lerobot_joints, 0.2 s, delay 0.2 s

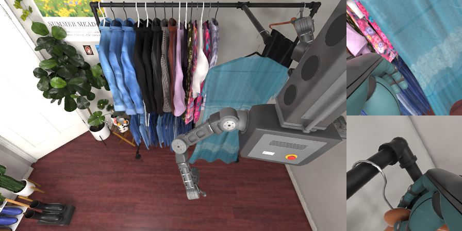R joints 95 5 -37 51 0 -76 109, 811 -166 1842, 88 29 -39, 34 -93 9, 14, tips 15 32 124, 22 62 126, 6 60 125, -10 43 56. L joints -14 51 -113 79 -78 -97 155, -60 351 995, 37 0 -93, -93 0 -37, 52, tips 15 -13 124, 21 -80 125, 4 -80 125, -13 -81 122. Torso joints 742. Base. Camera -536 429 2285, 63 13 -77, 19 -98 -1
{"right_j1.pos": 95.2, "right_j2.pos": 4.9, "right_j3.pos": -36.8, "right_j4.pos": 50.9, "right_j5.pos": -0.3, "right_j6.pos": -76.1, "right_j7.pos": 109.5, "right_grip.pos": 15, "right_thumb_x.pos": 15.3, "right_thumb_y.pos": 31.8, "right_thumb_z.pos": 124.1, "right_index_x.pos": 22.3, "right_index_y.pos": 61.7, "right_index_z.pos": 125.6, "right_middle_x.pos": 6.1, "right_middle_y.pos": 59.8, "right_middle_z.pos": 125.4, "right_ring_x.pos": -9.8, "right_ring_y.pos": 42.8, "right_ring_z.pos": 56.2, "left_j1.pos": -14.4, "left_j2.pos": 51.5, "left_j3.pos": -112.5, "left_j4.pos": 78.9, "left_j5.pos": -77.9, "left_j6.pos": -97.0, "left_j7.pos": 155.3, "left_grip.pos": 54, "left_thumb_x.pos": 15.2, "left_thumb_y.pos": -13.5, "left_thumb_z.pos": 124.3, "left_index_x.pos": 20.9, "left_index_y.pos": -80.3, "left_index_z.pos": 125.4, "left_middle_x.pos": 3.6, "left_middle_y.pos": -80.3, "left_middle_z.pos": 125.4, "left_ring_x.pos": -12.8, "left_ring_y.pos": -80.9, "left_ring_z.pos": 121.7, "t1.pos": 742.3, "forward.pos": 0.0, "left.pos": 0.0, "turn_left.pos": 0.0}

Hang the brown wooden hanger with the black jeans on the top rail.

{"right_j1.pos": 95.0, "right_j2.pos": 5.0, "right_j3.pos": -36.8, "right_j4.pos": 51.2, "right_j5.pos": -0.4, "right_j6.pos": -76.1, "right_j7.pos": 109.5, "right_grip.pos": 20, "right_thumb_x.pos": 15.6, "right_thumb_y.pos": 28.2, "right_thumb_z.pos": 124.3, "right_index_x.pos": 21.8, "right_index_y.pos": 65.3, "right_index_z.pos": 125.6, "right_middle_x.pos": 6.4, "right_middle_y.pos": 63.3, "right_middle_z.pos": 125.4, "right_ring_x.pos": -9.9, "right_ring_y.pos": 42.7, "right_ring_z.pos": 56.3, "left_j1.pos": -14.4, "left_j2.pos": 51.5, "left_j3.pos": -112.5, "left_j4.pos": 78.9, "left_j5.pos": -77.9, "left_j6.pos": -97.0, "left_j7.pos": 155.3, "left_grip.pos": 54, "left_thumb_x.pos": 15.5, "left_thumb_y.pos": -13.8, "left_thumb_z.pos": 124.3, "left_index_x.pos": 20.9, "left_index_y.pos": -80.4, "left_index_z.pos": 125.4, "left_middle_x.pos": 3.6, "left_middle_y.pos": -79.8, "left_middle_z.pos": 125.4, "left_ring_x.pos": -12.8, "left_ring_y.pos": -80.7, "left_ring_z.pos": 121.7, "t1.pos": 742.3, "forward.pos": 0.0, "left.pos": 0.2, "turn_left.pos": 0.0}
